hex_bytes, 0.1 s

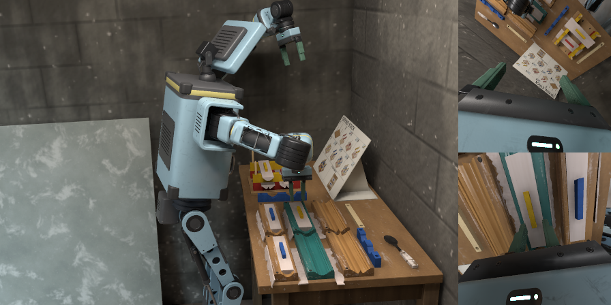R 228 786 1743, 1 99 -14, -100 0 -5, 32. L 251 288 1993, 21 96 -19, -41 27 87, 110. Base. Camera 877, -2 32 95, 100 5 0

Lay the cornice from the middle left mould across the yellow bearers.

84C7EB821800800800B67800800800800800800000800800800
